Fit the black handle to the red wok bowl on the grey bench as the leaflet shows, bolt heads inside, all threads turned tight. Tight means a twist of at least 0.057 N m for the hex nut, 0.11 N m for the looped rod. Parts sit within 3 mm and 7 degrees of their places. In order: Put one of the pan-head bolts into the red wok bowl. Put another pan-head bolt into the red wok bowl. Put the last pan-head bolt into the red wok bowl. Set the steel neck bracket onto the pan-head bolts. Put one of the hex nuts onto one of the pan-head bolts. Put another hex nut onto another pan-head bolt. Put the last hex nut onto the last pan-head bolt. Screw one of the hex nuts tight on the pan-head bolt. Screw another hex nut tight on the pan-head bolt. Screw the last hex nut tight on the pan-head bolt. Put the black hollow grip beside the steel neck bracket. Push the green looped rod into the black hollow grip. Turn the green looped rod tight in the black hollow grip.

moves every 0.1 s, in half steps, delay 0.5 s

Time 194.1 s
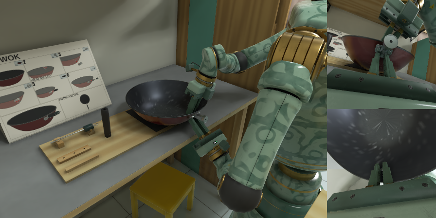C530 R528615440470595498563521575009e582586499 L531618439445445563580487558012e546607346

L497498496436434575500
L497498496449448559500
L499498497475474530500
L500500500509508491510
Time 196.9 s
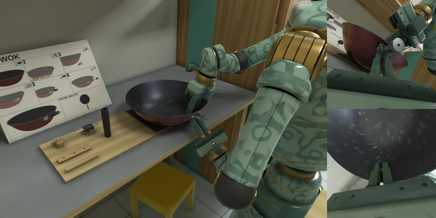C530 R528615440470595498562521575009e582586499 L531618439446444563584470546008e544607347

L503500504540540453505
L504500505559560431500
L505498503564566425500
L504498502550552443500e467492516
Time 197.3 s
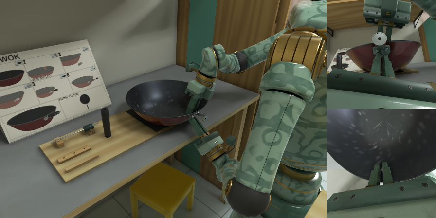C530 R528615440470595498562521575009e582586499 L530618438446445563556533576007e551608344

L502498501524526472500
L500500500491492509488
L498500499461458545500
L496500498441440569500
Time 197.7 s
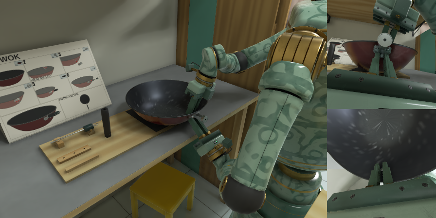C530 R528615440470595498562521575009e582586499 L531618439446445563576499565012e547608346

L496500495435434576500e534508482
L497498496449448559500
L499498497476474528500
L500500500509508491510
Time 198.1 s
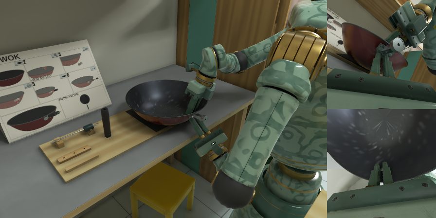C530 R528615440470595498562521575009e582586499 L531618439446445563584470546008e543607347

L503500504540540453505
L504500505559560431500e464492517
L505498503564566425500
L504498502549552442500
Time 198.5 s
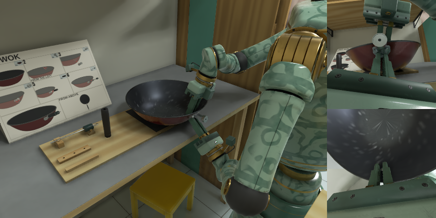C530 R528615440470595498562521575009e582586499 L530618438446444563559529575007e550608344

L504498502524526472500
L500500500493492510488
L496500498461460545500
L496500498441440569500e528506485
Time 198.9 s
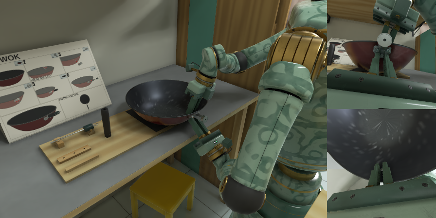C530 R528615440470595498562521575009e582586499 L531618439446444563576499565012e547608346

L496498495436434575500
L497498496449446559500
L499500497476474528500
L502500501509508491510
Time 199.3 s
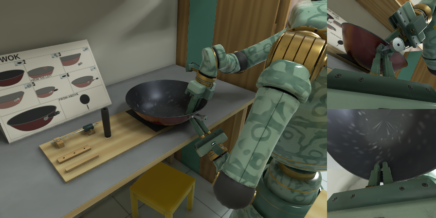C530 R528615440470595498562521575009e582586499 L531618439446444563584470546008e544607347

L503500504539540455505
L504500505559560431500e459492517
L505498503564566425500
L504498502549552442500
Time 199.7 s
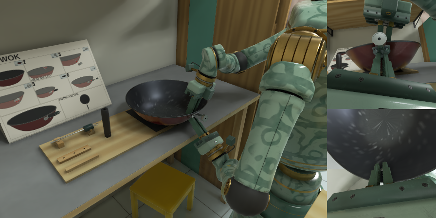C530 R528615440470595498562521575009e582586499 L530618438446445563556533576007e550608344

L502498501524526472500
L500498500493492510488
L498500499460458547500
L496500498441438569500e531506485
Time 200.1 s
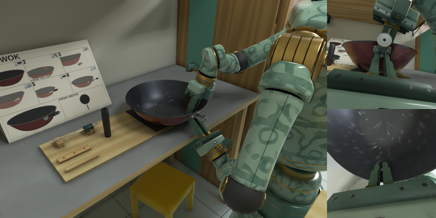C530 R528615440470595498562521575009e582586499 L531618439446444563576499565012e546608346

L496500495436434575500
L497498496449448559500
L499498497473474529500
L500500500494492508510
